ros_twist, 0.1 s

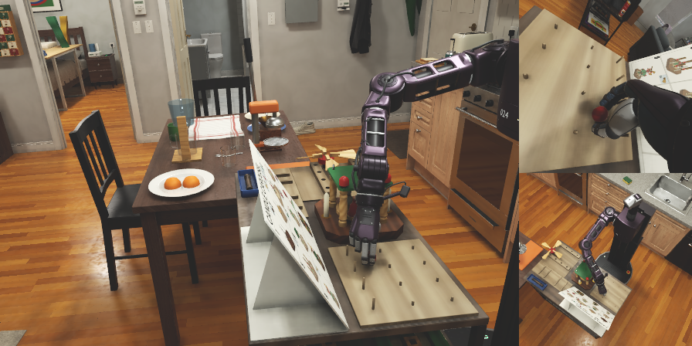R 495 110 27, -6 -13 -99, 42 89 -14, 33, tips 12 17 105, 20 62 106, 5 63 105, -8 34 55, -18 33 50. Base. Camera 792 913 617, -5 -91 -40, -100 8 -5

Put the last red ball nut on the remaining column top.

twist: {linear: {x: 0.000, y: 0.000, z: 0.000}, angular: {x: 0.00, y: 0.00, z: 0.00}}
gripper: {position: 0.024}
thumb: {thumb_x: 0.001, thumb_y: 0.024, thumb_z: 0.000}
index: {index_x: 0.000, index_y: -0.035, index_z: 0.000}
middle: {middle_x: 0.000, middle_y: -0.025, middle_z: 0.000}
ring: {ring_x: 0.000, ring_y: 0.000, ring_z: 0.000}
little: {little_x: 0.000, little_y: 0.000, little_z: 0.000}
cmd_vel: {linear: {x: 0.000, y: 0.000}, angular: {z: 0.00}}
